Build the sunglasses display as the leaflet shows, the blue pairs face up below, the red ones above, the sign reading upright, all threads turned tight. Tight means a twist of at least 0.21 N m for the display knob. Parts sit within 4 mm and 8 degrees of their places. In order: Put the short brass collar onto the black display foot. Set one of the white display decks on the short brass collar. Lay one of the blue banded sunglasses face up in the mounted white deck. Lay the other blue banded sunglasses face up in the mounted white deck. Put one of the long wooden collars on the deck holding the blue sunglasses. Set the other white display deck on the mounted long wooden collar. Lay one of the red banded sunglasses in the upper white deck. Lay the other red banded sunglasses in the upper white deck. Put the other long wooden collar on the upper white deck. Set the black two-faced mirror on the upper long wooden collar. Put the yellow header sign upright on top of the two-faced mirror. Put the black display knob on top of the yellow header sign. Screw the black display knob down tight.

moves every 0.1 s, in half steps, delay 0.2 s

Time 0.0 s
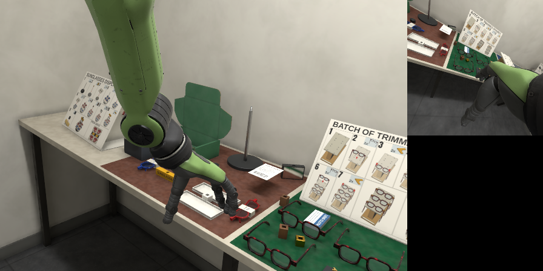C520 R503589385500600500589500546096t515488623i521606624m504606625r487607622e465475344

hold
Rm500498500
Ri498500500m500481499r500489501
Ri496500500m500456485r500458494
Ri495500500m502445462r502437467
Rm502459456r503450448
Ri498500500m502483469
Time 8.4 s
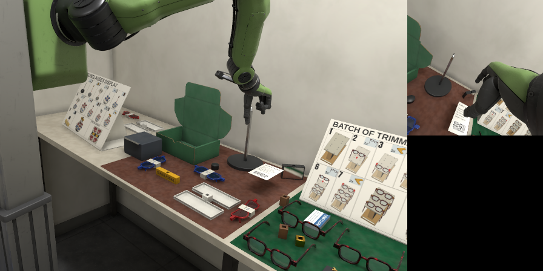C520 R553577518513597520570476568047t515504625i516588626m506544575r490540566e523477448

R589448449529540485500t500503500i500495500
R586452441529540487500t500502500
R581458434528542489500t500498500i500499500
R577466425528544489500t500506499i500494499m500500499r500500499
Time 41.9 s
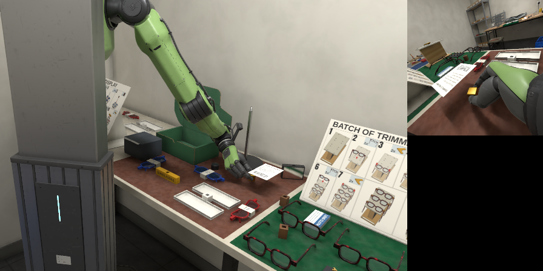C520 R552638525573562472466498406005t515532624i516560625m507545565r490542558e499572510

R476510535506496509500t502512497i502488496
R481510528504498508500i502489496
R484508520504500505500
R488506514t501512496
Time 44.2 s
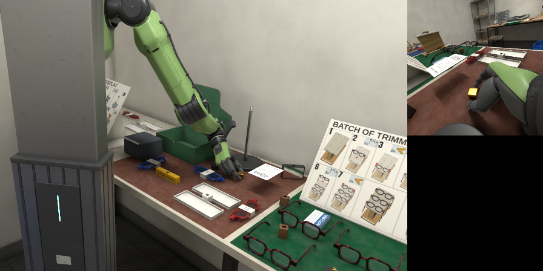C520 R545641535567571478470499405025t515519624i515575625m506544573r490540565e495575514

hold
R503488499502500494500t500499500i500501500
R508466498508502481500
R515444496514504469500
R521428490518504459500
R524424483523504455500
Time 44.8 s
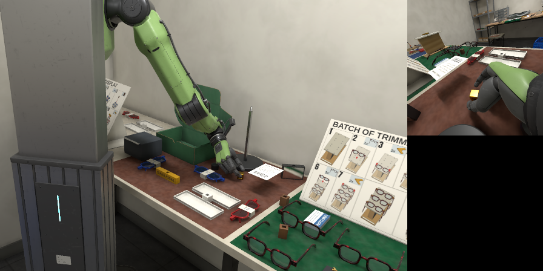C520 R546638536571567480469504405026t515519624i515575625m506543574r490540566e497574511

R529426479527502453500
R533430477529498454500
R536436479532494457500
R536444483535492459500
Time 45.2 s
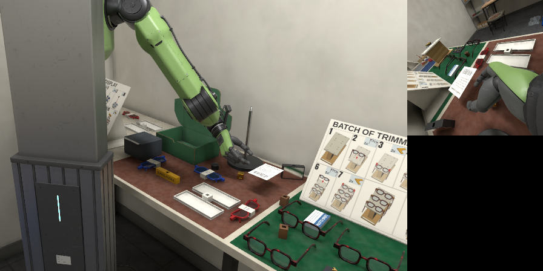C520 R552621533589544488473530409026t515518624i515576625m506543574r490540566e504566500

R536452490539490464500
R530460501542488471500
R523468509546486478500
R518482517548484487500
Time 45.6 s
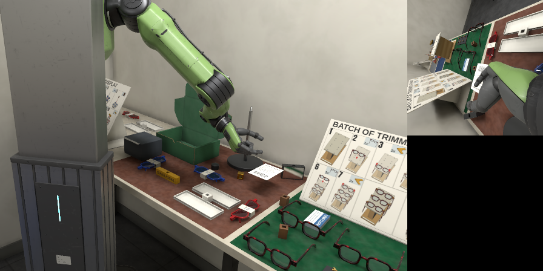C520 R560607530599516502491559420026t515518624i515576625m506543574r490540566e514551491

R514496526550482498500
R513512533549484507500
R516528537548484516500
R517538539545486523500
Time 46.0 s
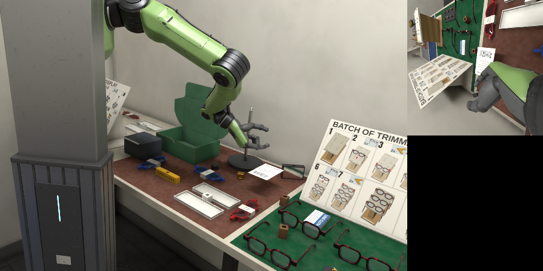C520 R564603534598503517507584447026t515518624i515576625m506543574r490540566e523535490

R520544538538488529500
R522546535533488533500
R523542533528490534500
R525536531525492534500
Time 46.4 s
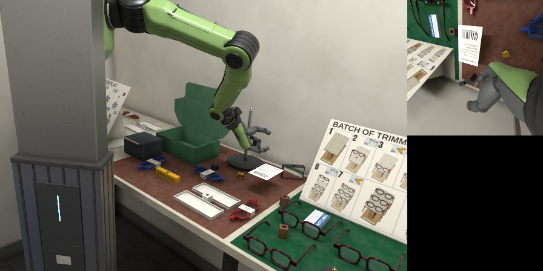C520 R568610543595511529496597478026t515518624i515576625m506543574r490540566e529524495

R526530530522492535500
R524524529521492534500
R521518526518492534500
R519510522517492536500
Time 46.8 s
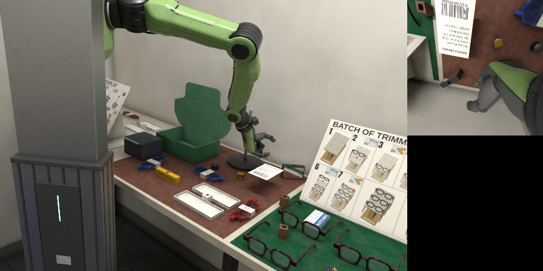C520 R574619551588527539472596496026t515518624i515576625m506543574r490540566e532518501

R518504520515494535500
R518496517515494535500
R519486515513492533500
R518478510512492532500
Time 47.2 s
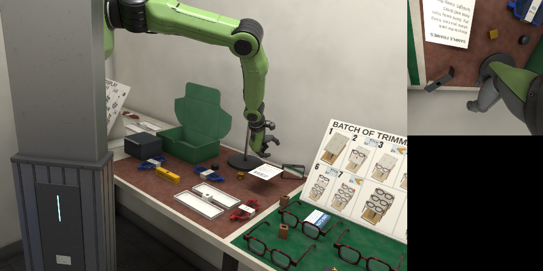C520 R578622556576543548448585506026t515518624i515576625m506543574r490540566e533516504

R515470506512492532500
R512464503510492531500
R506460499509492533500
R493456493508494537500
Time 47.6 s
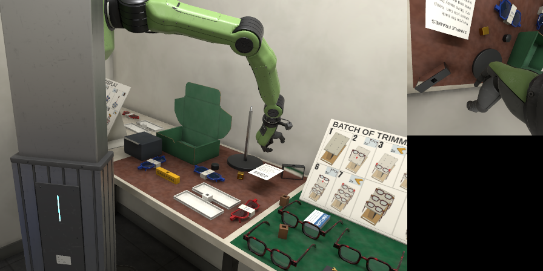C520 R582618558561556556428569510026t515518624i515576625m506543574r490540566e534515507

R479456485508496542500
R461462478507498546500
R443472473507500551500
R425486471507502553500
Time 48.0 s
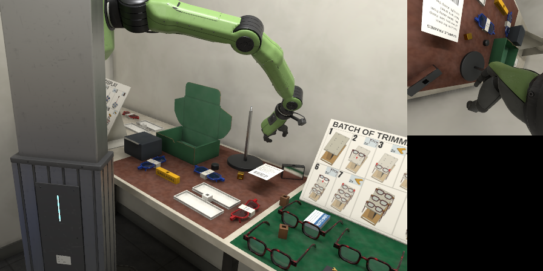C520 R580609557541567562411545510026t515518624i515576625m506543574r490540566e534514508

R413502472505504552500
R412514476503506546500
R421520485502506536500
R444518493503504521500
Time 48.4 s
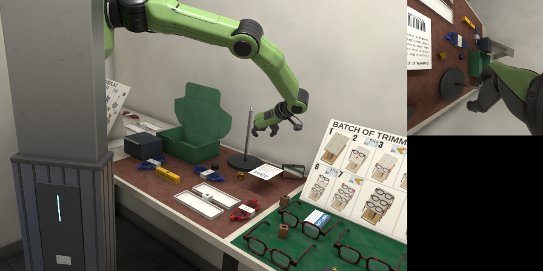C520 R561607550512576564401504514026t515518624i515576625m506543574r490540566e532519502

R475508497500502510500
hold
hold
R502502501
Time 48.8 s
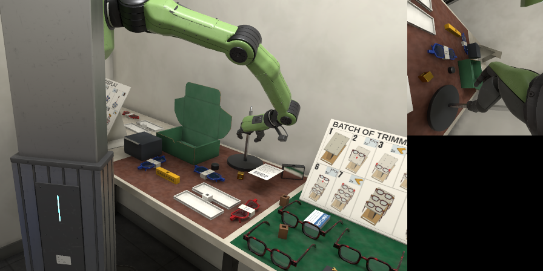C520 R551610549503576565402490517026t515518624i515576625m506543574r490540566e531521499

R500510500e502512501
R500526500e500526500
R499538502e500538500
R502544501e500544500
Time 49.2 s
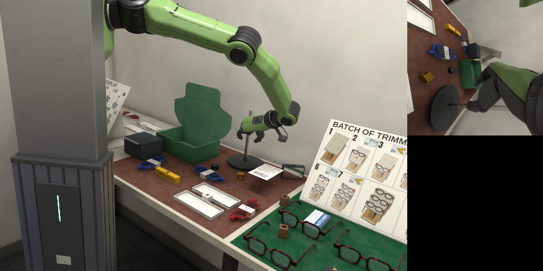C520 R551611549503576565402490517026t515518624i515576625m506543574r490540566e531522499

R502538501e500538500
R500522500e500524500
hold
hold
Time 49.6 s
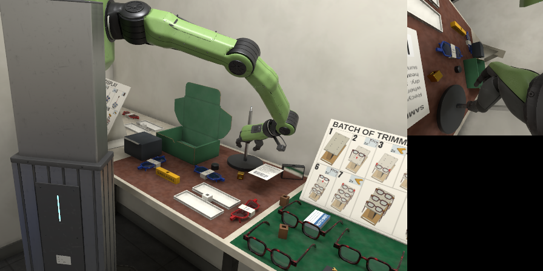C520 R552620549503576565402490517026t515518624i515576625m506543574r490540566e531531499

hold
hold
R500500500
R495506489503500499500
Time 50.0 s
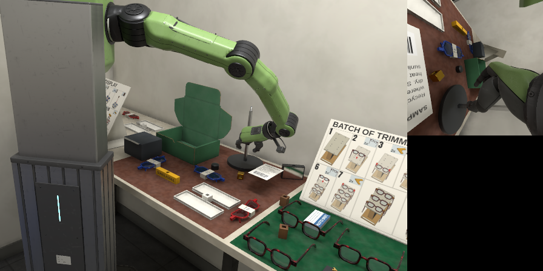C520 R551620549503576565402490517026t515518624i515576625m506543574r490540566e531531499

R486516474
R479528456502502497500
R474540446502504494500
R474550446500508490500
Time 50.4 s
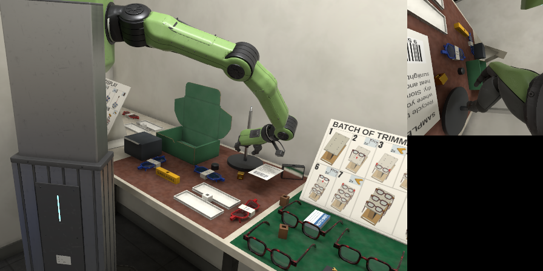C520 R549624544504575566402490517026t515518624i515576625m506543574r490540566e529533495

R477560455493514485500
R484560470491516484500
R492550490494516484500
R499536502497514486500
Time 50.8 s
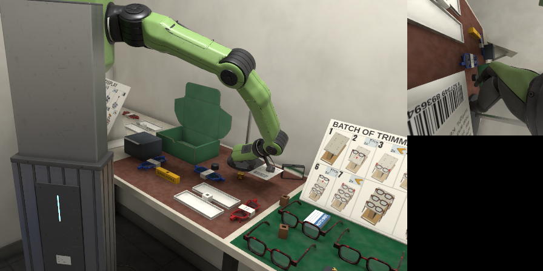C520 R545635534515576564403499525026t515518624i515576625m506543574r490540566e526536489

R499524504497510491500
R501514503499506494500
hold
hold
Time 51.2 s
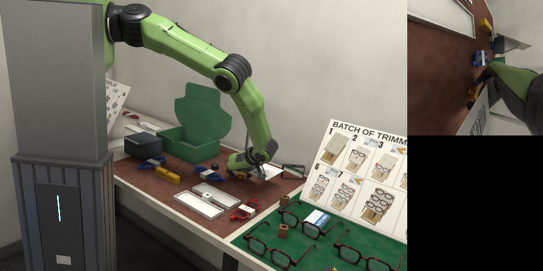C520 R545642534528575560406509534026t515518624i515576625m506543574r490540566e523540484

hold
Rt500504500i500496500
hold
Rt500504500i500496500
Rt500503500i500496500
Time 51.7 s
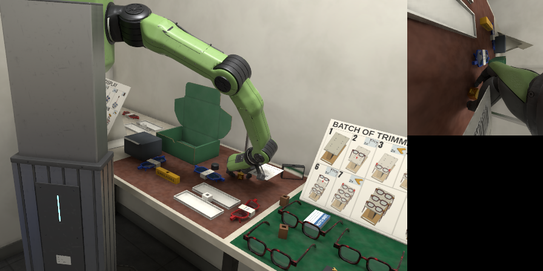C520 R545642534528575560406509534022t515521624i515573625m506543574r490540566e523540484

Rt500503500i500496500
Ri500496500
Rt500503500i500496500
Rt500503500i500496500
